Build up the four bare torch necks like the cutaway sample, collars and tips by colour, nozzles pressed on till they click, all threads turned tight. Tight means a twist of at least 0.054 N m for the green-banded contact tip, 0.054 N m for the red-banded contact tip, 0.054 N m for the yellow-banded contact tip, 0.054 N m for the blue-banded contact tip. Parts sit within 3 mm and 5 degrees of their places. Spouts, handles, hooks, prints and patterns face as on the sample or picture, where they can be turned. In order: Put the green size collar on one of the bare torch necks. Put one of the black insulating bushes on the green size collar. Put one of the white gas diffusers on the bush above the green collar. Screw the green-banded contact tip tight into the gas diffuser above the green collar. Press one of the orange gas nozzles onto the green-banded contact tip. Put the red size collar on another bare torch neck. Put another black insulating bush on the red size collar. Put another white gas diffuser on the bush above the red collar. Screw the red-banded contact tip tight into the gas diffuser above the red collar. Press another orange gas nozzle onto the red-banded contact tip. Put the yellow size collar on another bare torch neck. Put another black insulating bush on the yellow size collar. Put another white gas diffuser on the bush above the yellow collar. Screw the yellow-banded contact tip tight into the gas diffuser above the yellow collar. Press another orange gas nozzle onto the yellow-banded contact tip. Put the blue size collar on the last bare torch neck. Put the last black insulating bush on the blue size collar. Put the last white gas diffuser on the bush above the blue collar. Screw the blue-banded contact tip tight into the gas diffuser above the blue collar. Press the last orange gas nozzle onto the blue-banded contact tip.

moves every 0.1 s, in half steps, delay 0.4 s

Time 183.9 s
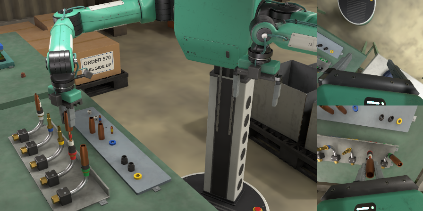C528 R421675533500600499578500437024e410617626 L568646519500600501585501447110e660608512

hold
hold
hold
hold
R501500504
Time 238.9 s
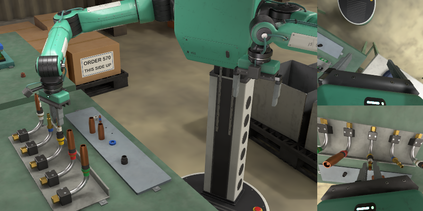C528 R406687556500600500416500554017e404624649 L568646519500600501585500447110e660608512

R502496502498394500500
R503498504500396500500
R502498502500394500500
R502498502500394500500
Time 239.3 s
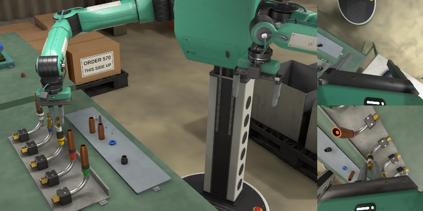C528 R406688556500600500402500479017e404623649 L568646519500600501585500447110e660608512

R500498502500394500500
R500498502500394500500
R500498502500394500500
R502498502500394500500e501494492
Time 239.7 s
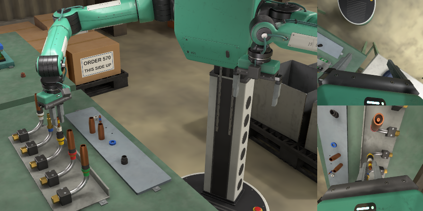C528 R406687556500600499446499416017e404622650 L568646519500600501585500447110e660608512

R502498502500396500500
R500498500500396500500
R500500502500398500500
R500498502498412500500
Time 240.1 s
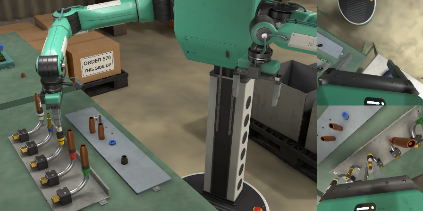C528 R406687556500600500522500402017e404622649 L568646519500600501585500447110e660608512

R500498502498432500500
R502498502500460500500
hold
hold
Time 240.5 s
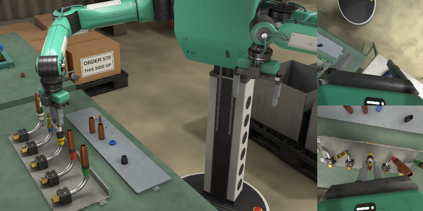C528 R406687556500600500584500446017e404621649 L568646519500600501585500447110e660608512

hold
R500498502500532500482e501496492
R500498502500564500500
R500498502500586500500
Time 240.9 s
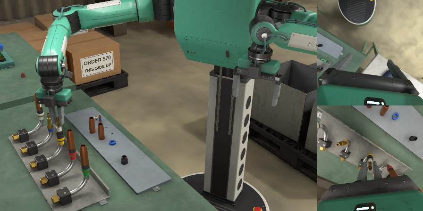C528 R406687556500600500597500476017e404621649 L568646519500600501585500447110e660608512

R500498502500598500500
R500498502500604500500
R500498502500606500500
R500498502500606500500
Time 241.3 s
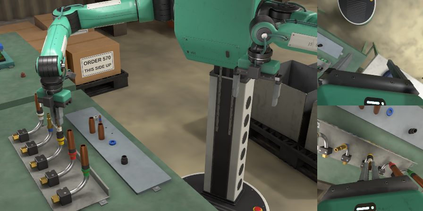C528 R406688556500600500589500454008e404620649 L568646519500600501585500447110e660608512

R500498502500606500500e501502494
R500498502500606500500
R500498502500606500500
R500498502500606500500
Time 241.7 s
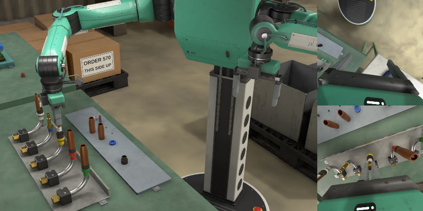C528 R406688556500600500533500406008e404621649 L568646519500600501585500447110e660608512

R500498502500606500500
R500498502500606500500
R500498502500606500500e501500494
R500498502500606500500
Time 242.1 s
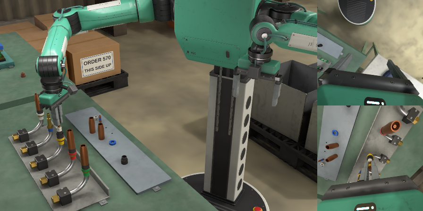C528 R406688556500600499456500410008e404622649 L568646519500600501585500447110e660608512

R500498502500606500500
R500498502502606500500
R500498502502606500500
R500498502500606500500
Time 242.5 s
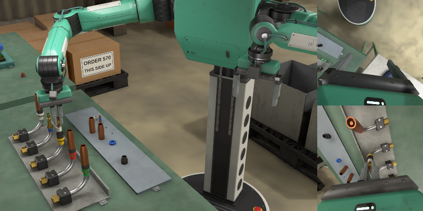C528 R406688556500600499405500468008e404623650 L568646519500600501585500447110e660608512

R500498502500604500500
R500498502500606500500e501502494
R500498502500606500500
R500498502500606500500
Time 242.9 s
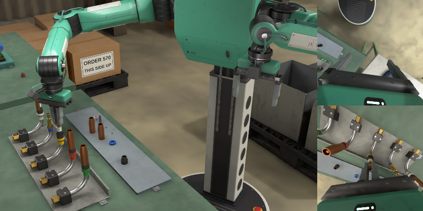C528 R406688556500600500411500545008e404624650 L568646519500600501585500447110e660608512

R500498502500606500500
R500498502500606500500
R500498502500606500500
R500498502500606500500e501502496
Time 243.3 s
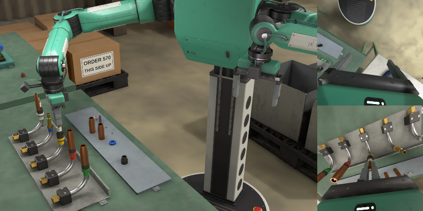C528 R406688556499600499468500595008e405625650 L568646519500600501585500447110e660608512

R500498502500604500500
R500498502500588500500
R500498502500568500500
R500498502500538500500
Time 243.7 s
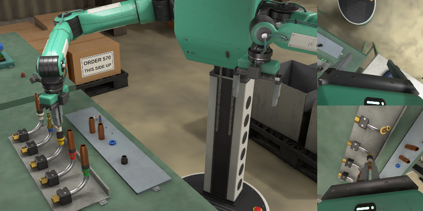C528 R406688556499600500545500589008e405627650 L568646519500600501585500447110e660608512

R500498502500514500500
hold
hold
R500498502498468500510
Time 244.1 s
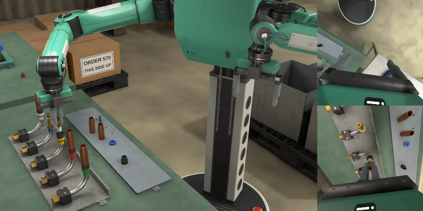C528 R406688556500600500590500544008e405627649 L568646519500600501585500447110e660608512

R500498502498436500509
R500498502500414500500
R502498502500402500500
R502498502500394500500e499490496
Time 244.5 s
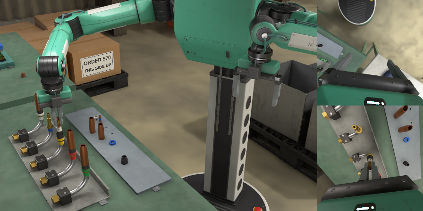C528 R406688556500600500593500538008e405628649 L568646519500600501585500447110e660608512

R502498502500394500500
R500498502500394500500
R500500502500394500500
R500498502500394500500
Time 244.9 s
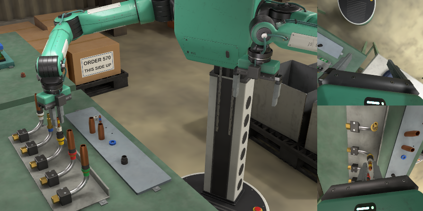C528 R406688556500600500556501583017e405627650 L568646519500600501585500447110e660608512

R502498502500394500500
R502498502498394500500
R502498502498394500500e499490496
R501498504500394500500
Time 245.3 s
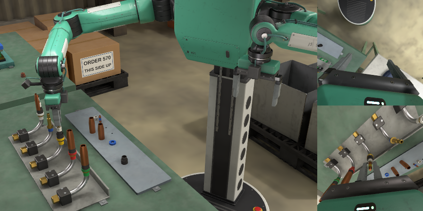C528 R406688556500600500480500598017e405625649 L568646519500600501585500447110e660608512

R500498502500394500500
R500498502500394500500
R502496502500394500500
R502498502500394500500
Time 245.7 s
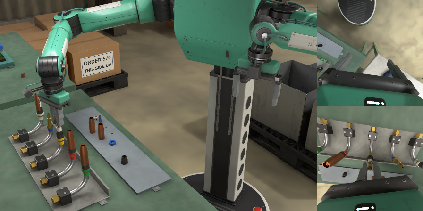C528 R406688556500600499416500555017e404624650 L568646519500600501585500447110e660608512

R500498502498394500500
R500498502498394500500
R500498502500394500500e499490496
R502498502500394500500
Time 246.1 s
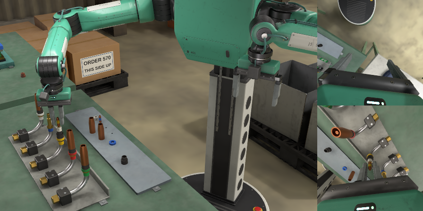C528 R406688556500600500402500479017e404623649 L568646519500600501585500447110e660608512

R502498502500394500500
R502498502500394500500
R500498502500394500500
R500498502500394500500
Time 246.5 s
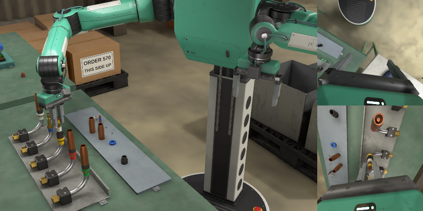C528 R406688556500600499446499416017e404622649 L568646519500600501585500447110e660608512

R500498502500394500500
R502498502500394500500
R502498502500398500500e501494492
R500498502500412500500
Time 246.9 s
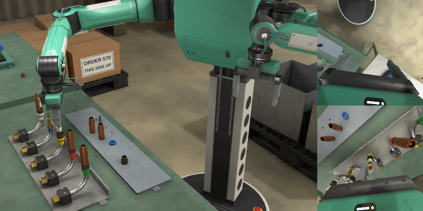C528 R406688556500600500522500403017e404621649 L568646519500600501585500447110e660608512

R500498502500430500500
R502498502500460500500
hold
R500498502
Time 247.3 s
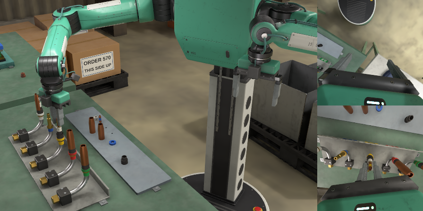C528 R406688556500600500584500446017e404620649 L568646519500600501585500447110e660608512

hold
R500498502500506500482
R500498502500530500500
R500498502500560500500
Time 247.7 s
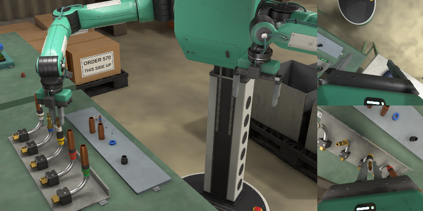C528 R406688556500600500597500477017e404620649 L568646519500600501585500447110e660608512

R500498502500586500500
R500498502500600500500e501500494
R500498502500604500500
R500498502500606500500
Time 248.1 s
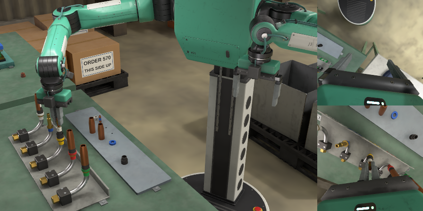C528 R406688556500600500595500468008e404620649 L568646519500600501585500447110e660608512

R500498502500606500500
R500498502500606502500
R500498502500606502500
R500498502500606500500
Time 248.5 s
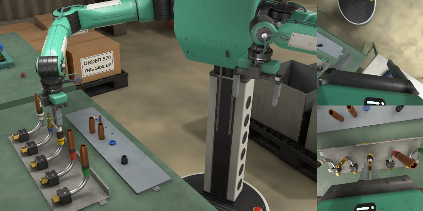C528 R406688556500600500552500414008e404621649 L568646519500600501585500447110e660608512

R500498502500606500500e501502494
R500498502500606500500
R500498502500604500500
R500498502500606500500
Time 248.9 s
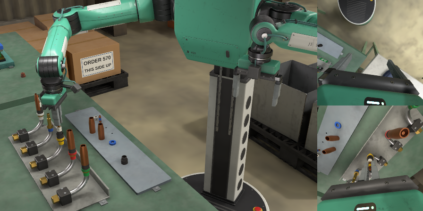C528 R406688556500600500475500403008e404622649 L568646519500600501585500447110e660608512

R500498502500606500500
R500498502500606500500
R500498502500606500500e501500494
R500498502500606500500
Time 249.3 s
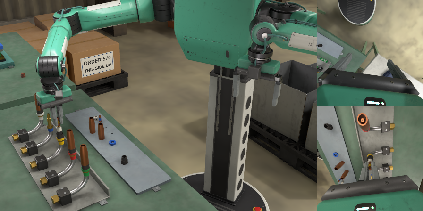C528 R406688556500600499414500449008e404623649 L568646519500600501585500447110e660608512

R500498502500606500500
R500498502500606500500
R500500502500606500500
R500500502500606500500
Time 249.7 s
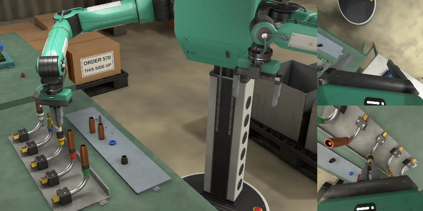C528 R406688556500600499403500526008e404624650 L568646519500600501585500447110e660608512

R500500502500606500500
R500500502500606500500e501502496
R500500502500606500500
R500500502500606500500
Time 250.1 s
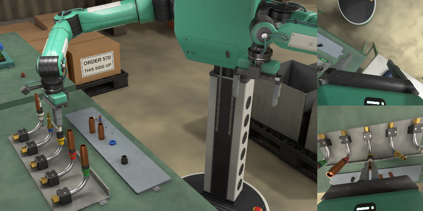C528 R406688556499600499450500587008e405625650 L568646519500600501585500447110e660608512

R500500502500606500500
R500500502500602500500
R500498502500588500500
R500498502500568500500
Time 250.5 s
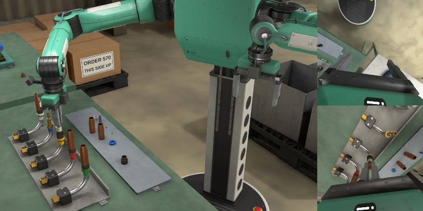C528 R406688556499600500527500596008e405626650 L568646519500600501585500447110e660608512

R500498502498538500500
R500498502498514500500
hold
hold
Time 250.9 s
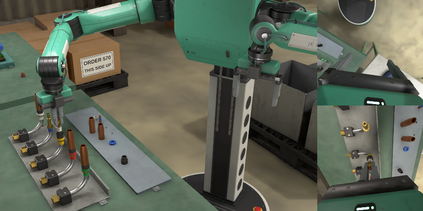C528 R406688556500600500584500554008e405628650 L568646519500600501585500447110e660608512

R500498502500468500510
R500498502500436500509
R500498502500414500500e499490494
R502498502500400500500
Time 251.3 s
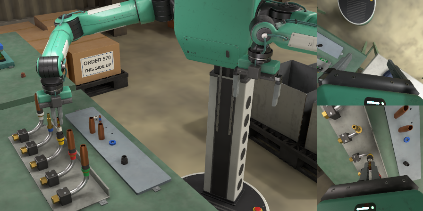C528 R406688556500600500593500538008e405628650 L568646519500600501585500447110e660608512

R502498502498396500500
R502500502498394500500
R500498502500394500500
R500498502500394500500
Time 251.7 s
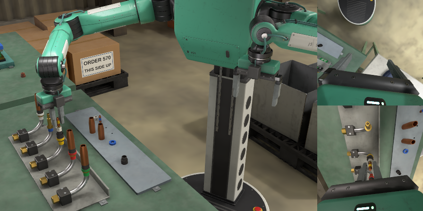C528 R406688556500600500570500571017e405627650 L568646519500600501585500447110e660608512

R500498502500394500500e499490494
R500498502500394500500
R502496502500394500500
R502498502498394500500
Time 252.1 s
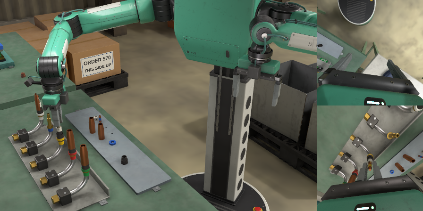C528 R406688556500600500499500600017e405626650 L568646519500600501585500447110e660608512

R500498502498394500500
R500498502500394500500
R502498502500394500500
R502498502500394500500e501492492
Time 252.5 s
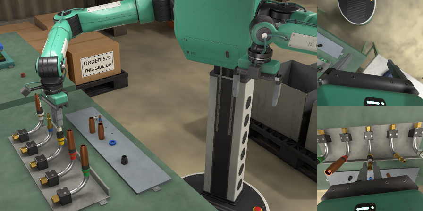C528 R406688556500600500429500570017e404624649 L568646519500600501585500447110e660608512

R500498502500394500500
R500498502500394500500
R502500502500394500500
R502498502498394500500
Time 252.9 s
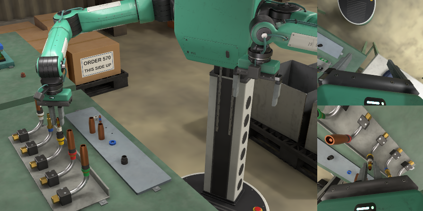C528 R406688556500600500400500498017e404624649 L568646519500600501585500447110e660608512

R500498502500394500500
R500498502500394500500
R502498502500394500500e500492490
R502498502500394500500
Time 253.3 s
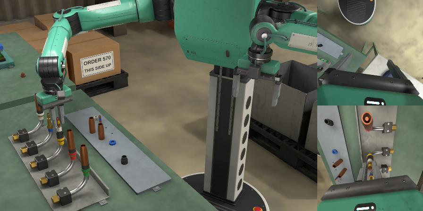C528 R406688556500600500431500428017e404622649 L568646519500600501585500447110e660608512

R500496502500394500500
R500498502500394500500
R500498502500394500500
R502498502500398500500
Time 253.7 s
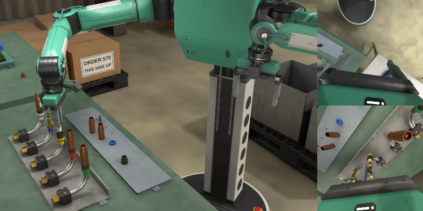C528 R406688556500600500503500400017e404621649 L568646519500600501585500447110e660608512

R502498502500412500500
R500498502500430500500
R500498502500460500500
hold
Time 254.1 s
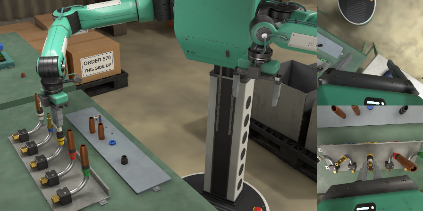C528 R406688556500600500573500432017e404621649 L568646519500600501585500447110e660608512

hold
R500498502500532500483e501498492
R500498502500564500500
R502498502500586500500
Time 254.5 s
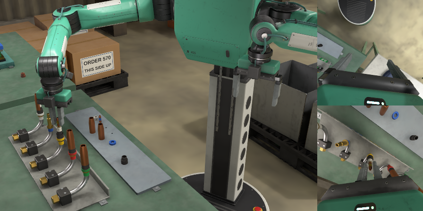C528 R406688556500600500597500476017e404621649 L568646519500600501585500447110e660608512

R502498502500600500500
R500498502500606500500
R500498502500606500500
R500498502500606500500e501502494
